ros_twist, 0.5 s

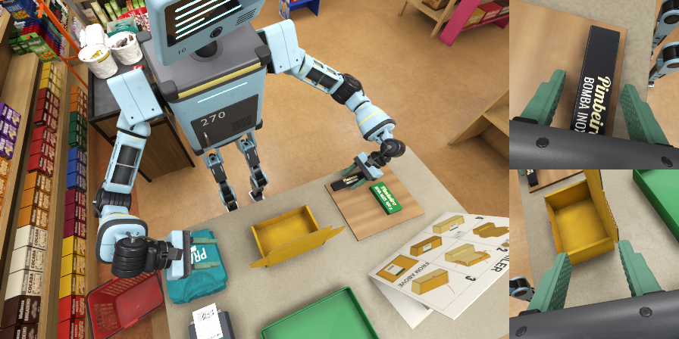R 525 -229 278, 22 76 -61, 96 -28 -1, 50. L 449 365 35, -7 -66 -75, -99 10 0, 58. Base. Camera 719 -142 951, -48 17 -86, 45 89 -8

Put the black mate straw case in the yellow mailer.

right_twist: {linear: {x: 0.000, y: 0.000, z: 0.000}, angular: {x: 0.00, y: 0.00, z: 0.00}}
right_gripper: {position: 0.050}
left_twist: {linear: {x: 0.001, y: 0.001, z: 0.004}, angular: {x: 0.00, y: 0.00, z: 0.00}}
left_gripper: {position: 0.024}
cmd_vel: {linear: {x: 0.000, y: 0.000}, angular: {z: 0.000}}
